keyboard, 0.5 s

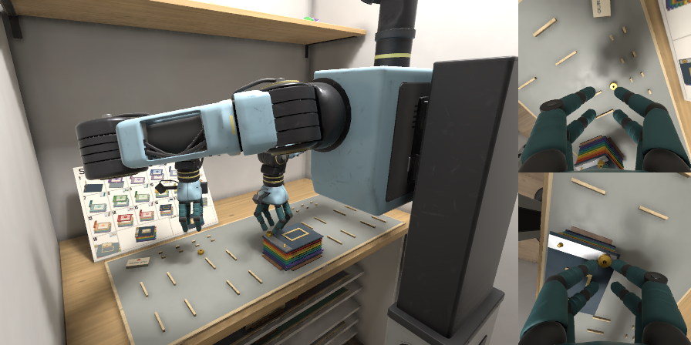R 38 400 766, 0 100 0, -82 0 57, 18, tips 18 -16 131, 19 17 131, -19 17 131, -19 -16 131. L -195 374 736, 0 100 0, -10 0 99, 24, tips 18 20 131, 19 -20 131, -19 -20 131, -19 20 131. Base. Camera 501, 0 29 96, 100 1 0

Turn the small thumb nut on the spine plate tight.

R> a10 f2 w2 q31
